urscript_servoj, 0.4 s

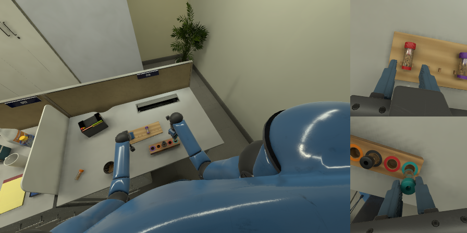R joints -9 3 100 1 -103 161, 449 -153 124, -1 2 -100, 48 -88 -2, 26. L joints -7 6 83 -7 -60 13, 581 172 81, 50 3 -86, 6 -100 0, 42. Torso joints 758. Base. Camera 97 -25 923, 53 -19 -83, -33 -94 0
servoj([-0.1587, 0.0577, 1.7384, 0.0188, -1.7999, 2.8086]) # right
rq_move(185) # right
servoj([-0.1299, 0.1062, 1.4491, -0.1138, -1.0392, 0.2240]) # left
rq_move(140) # left
set_torso([0.758])
set_base([0.000, 0.000, 0.0000])

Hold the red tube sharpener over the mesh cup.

servoj([-0.1631, 0.0544, 1.7135, -0.0005, -1.7719, 2.8262]) # right
rq_move(207) # right
set_base([0.000, 0.000, -0.0002])
